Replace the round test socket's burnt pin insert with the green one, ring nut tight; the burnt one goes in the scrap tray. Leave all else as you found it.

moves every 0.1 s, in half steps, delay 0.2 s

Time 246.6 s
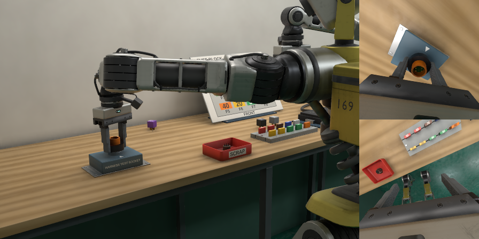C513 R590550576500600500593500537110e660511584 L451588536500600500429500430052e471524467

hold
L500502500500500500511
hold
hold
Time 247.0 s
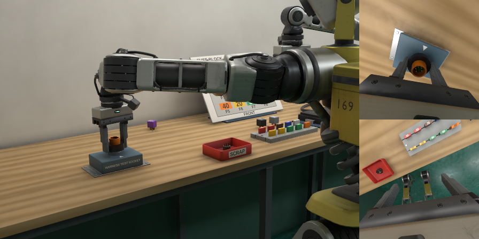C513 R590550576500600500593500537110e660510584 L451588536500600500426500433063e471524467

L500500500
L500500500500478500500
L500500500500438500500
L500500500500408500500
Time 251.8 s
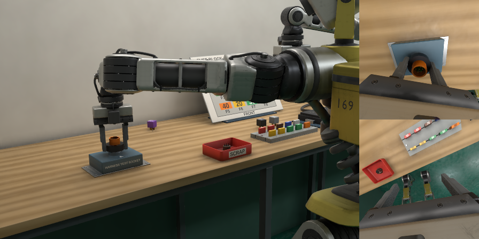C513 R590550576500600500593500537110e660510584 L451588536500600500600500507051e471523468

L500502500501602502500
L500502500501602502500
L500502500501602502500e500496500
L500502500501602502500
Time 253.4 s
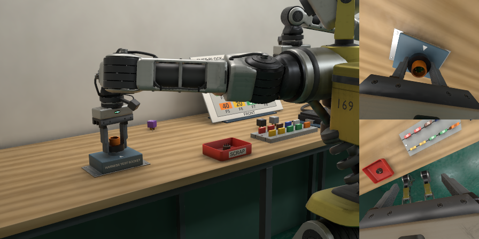C513 R590550576500600500593500537110e660510584 L451588536500600500426500433051e471524468

hold
hold
L500500500500494500500
L500500500500458500500
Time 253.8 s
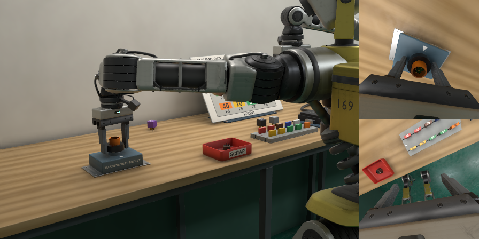C513 R590550576500600500593500537110e660510584 L451589536500600500426500433063e471524468

L500498500500420500500
L500498500500402500500
L500500500501398502500
L500502500501398502500e501498497
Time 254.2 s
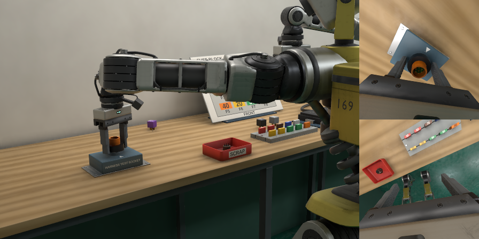C513 R590550576500600500593500537110e660510584 L451588536500600500458500409063e471524468

L500500500502398499500
L500498500502398499500
L499500498500398500500e499498503
L500500500500398500500
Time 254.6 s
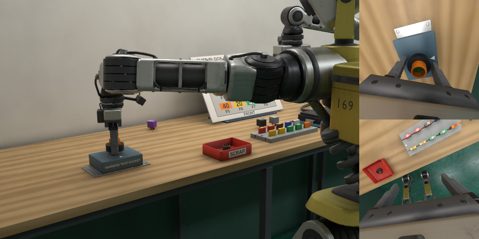C513 R590550576500600500593500537110e660510584 L451588536500600501533501406063e471524467

L501500502500398500500
L500500500500398500500
L500500500500398500500e501494502
L500500500502398499500
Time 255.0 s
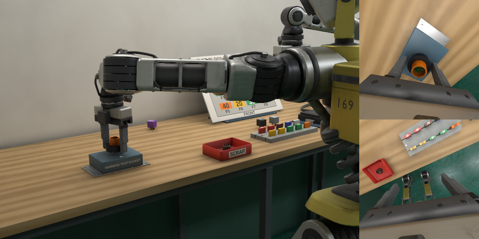C513 R590550576500600500593500537110e660510584 L451588536500600500589500455063e471524467

L500500500502398499500
L500500500499398498500
L500500500500398500500
L500500500500398500500e502492499
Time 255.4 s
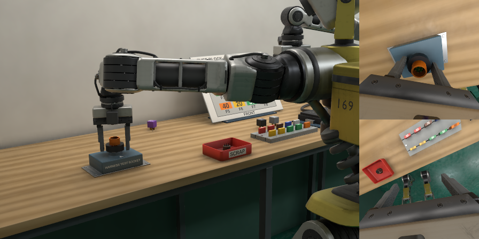C513 R590550576500600500593500537110e660510584 L451588536500600500596500530063e471524467

L500500500500398500500
L500498500500398500500
L500500500500398500500
L500500500502400499500
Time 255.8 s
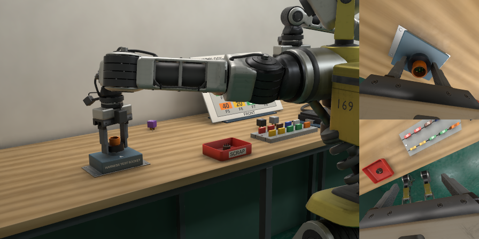C513 R590550576500600500593500537110e660510584 L451588536500600500548500588063e471523468

L500500500500400500500
L500500500500398500500e500498500
L500500500500404500500
L500500500500440500500
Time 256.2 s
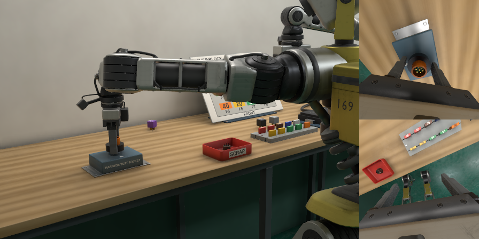C513 R590550576500600500593500537110e660510584 L451588536500600500475500597063e471524468

hold
hold
L500500500500500500500
hold
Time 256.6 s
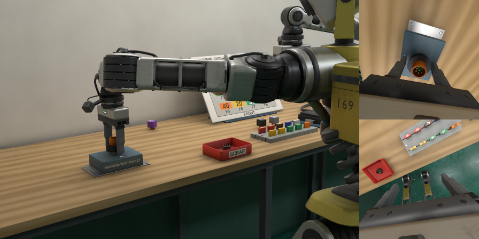C513 R590550576500600500593500537110e660510584 L451588536500600500442500581063e471523468

L500500500500500500460
L500500500500500500460
L500500500500500500460
L500500500500500500490
L500500500500508500490
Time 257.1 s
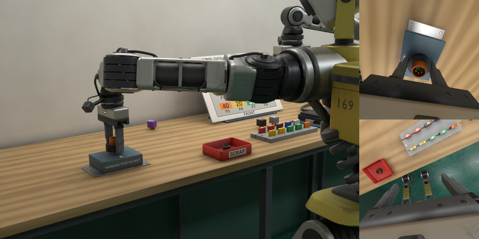C513 R590550576500600500593500537110e660510584 L451588536500600500442500581052e471523468

L500500500500544500490
L500500500500584500500e502494499
L500500500500602500500
L500502500500606500500
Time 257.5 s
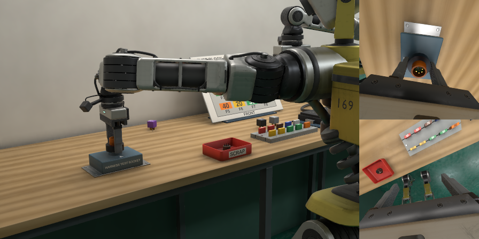C513 R590550576500600500593500537110e660510584 L451588536500600500480500598052e471523468

L500502500500606500500
L500502500500606500500
L500502500500606500500
L500502500500606500500e500498500
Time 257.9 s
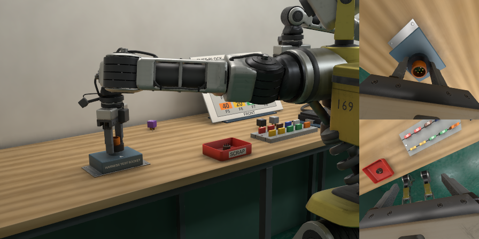C513 R590550576500600500593500537110e660511584 L451588536500600500548500588052e471524468

L500502500500604500500
L500502500500604500500
L500502500500606500500
L500502500500606500500e502494499
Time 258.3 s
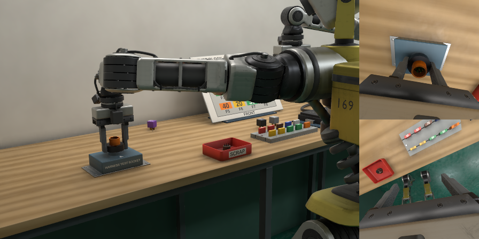C513 R590550576500600500593500537110e660510584 L451588536500600500596500528052e471524468

L500502500500606500500
L500502500500606500500
L500502500500606500500
L500502500500606500500
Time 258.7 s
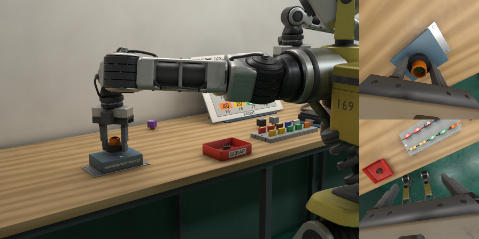C513 R590550576500600500593500537110e660511584 L451588536500600500587500451052e471524468

L500502500500606500500
L500502500500606500500e500498500
L500502500500606500500
L500502500501602502500
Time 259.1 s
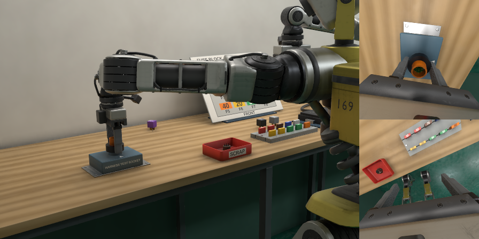C513 R590550576500600500593500537110e660510584 L451588536500600500526500404052e471524467

L500502500501584502500
L500502500500566500500
L500502500500558500500
L500502500500558500500e502494499
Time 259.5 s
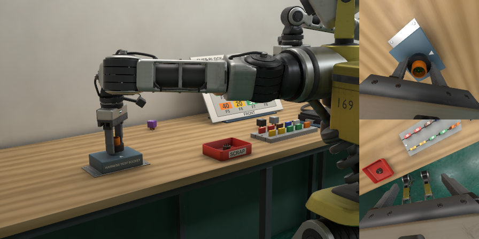C513 R590550576500600500593500537110e660510584 L451588536500600500459500409052e471525467

L500502500500558500500
L500502500500554500500
L500502500500538500490
L500500500500518500490
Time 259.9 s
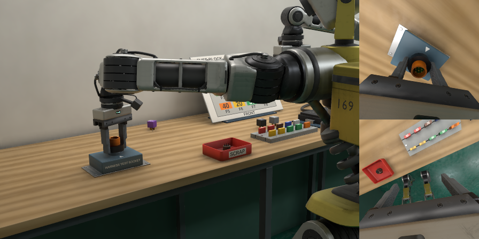C513 R590550576500600500593500537110e660510584 L451589536500600500429500430054e471524467

L500500500500506500490
hold
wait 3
L500500500500502500527
hold
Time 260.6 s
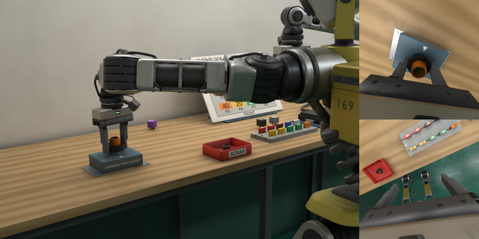C513 R590550576500600500593500537110e660510584 L451589536500600500427500432053e471524467

hold
hold
L500490500
L500474500
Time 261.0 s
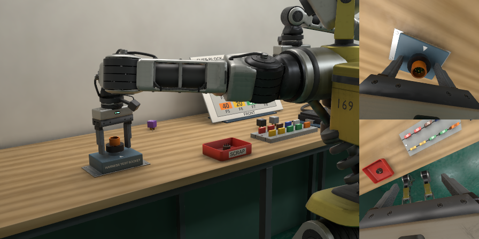C513 R590550576500600500593500537110e660510584 L451589536500600500426500432080e471524467

L500452500501498502500
L503432498500490500500
L512420492500480500500
L523418484500474500500
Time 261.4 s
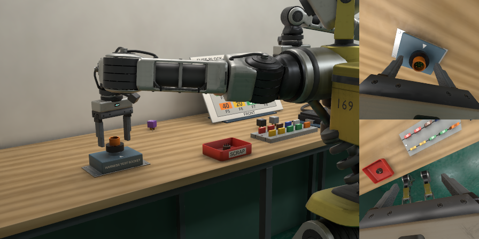C513 R590550576500600500593500537110e660510584 L452579536500600500428500430080e471523466

L535426474500470500500
L544440468499466498500
L543456471499466498500
L533472478499468498500
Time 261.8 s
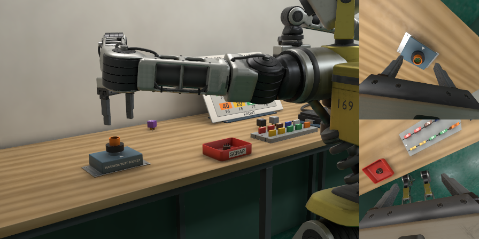C513 R590550576500600500593500537110e660510584 L459563531500600501446500416080e471522461

L522486485500476500500
L510496493500488500500
hold
hold
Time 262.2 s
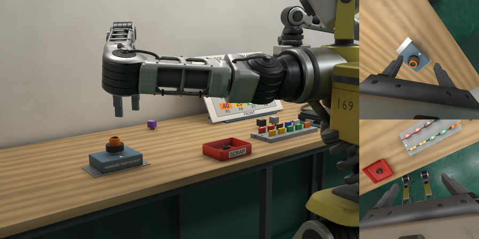C513 R590550576500600500593500537110e660510584 L464559528500600501461500408080e472522458

hold
hold
hold
hold
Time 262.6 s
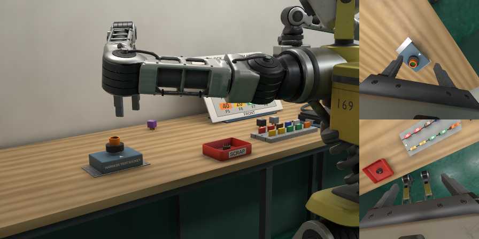C513 R590550576500600500593500537110e660510584 L464559528500600501461500408080e472522458

hold
hold
hold
hold
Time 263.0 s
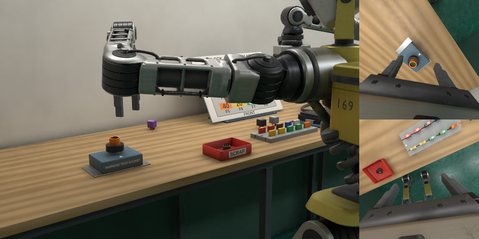C513 R590550576500600500593500537110e660510584 L464559528500600500461500408080e472522458

done
